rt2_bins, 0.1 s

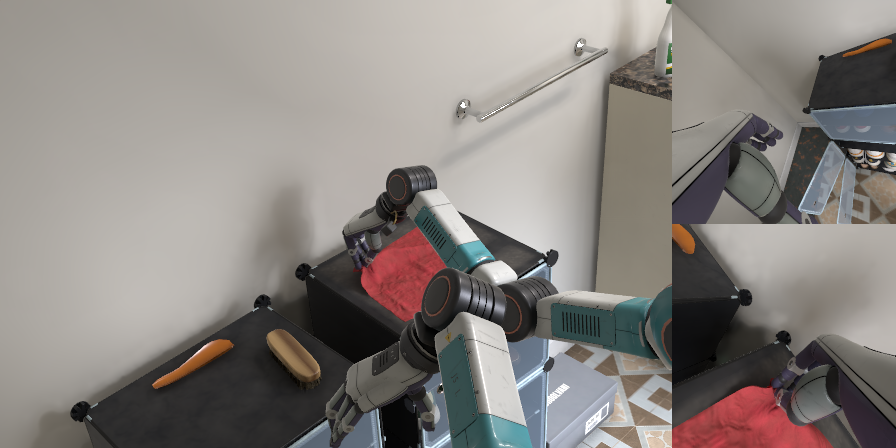R 582 -679 38, 1 0 -100, 91 -41 1, 0, tips 15 48 119, 23 57 122, 3 53 123, -13 48 120, -28 50 106. L 520 -33 248, 0 0 -100, -100 0 0, 93, tips 15 10 122, 21 -103 119, 4 -105 123, -13 -106 119, -28 -102 98. Camera 446 761 1057, 11 -84 -54, -99 -6 -10

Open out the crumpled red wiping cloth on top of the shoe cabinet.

0 126 129 130 126 125 123 255 128 128 128 128 128 128 128 128 128 128 128 128 128 128 128 128 128 128 128 128 128 0 128 128 128 128 128 128 128 128 128 128 128 128 128 128 128
